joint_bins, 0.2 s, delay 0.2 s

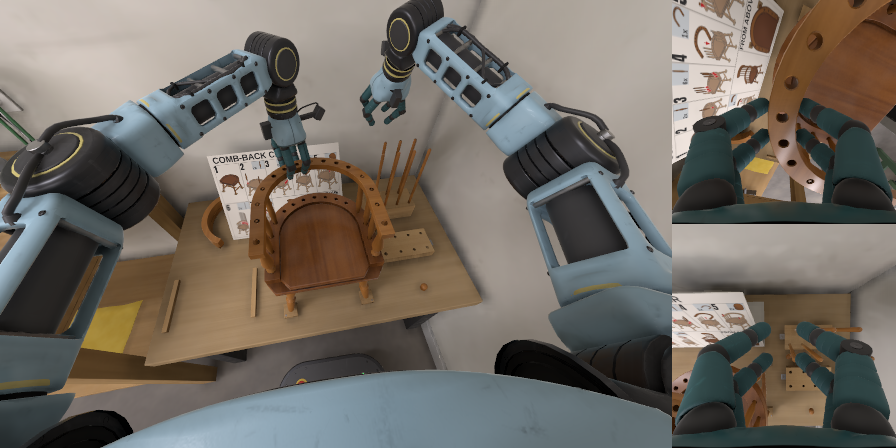R joints 88 28 -67 65 65 -87 121, 678 -201 406, 43 2 -90, 3 -100 0, 24, tips 19 -20 131, 19 20 131, -19 20 131, -19 -20 131. L joints 94 6 -85 53 91 -98 70, 569 32 350, -2 0 -100, -92 -38 2, 25, tips 18 20 131, 19 -21 131, -19 -22 131, -19 20 131. Torso joints 625. Base. Head -8 54. Camera 127 -11 715, 57 -8 -81, -14 -99 0

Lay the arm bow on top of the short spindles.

128 128 128 128 128 127 128 55 128 128 128 128 128 128 128 128 128 128 128 128 136 142 138 145 132 122 132 99 128 130 128 128 127 128 128 127 128 128 130 128 128 128 128 128 128 128
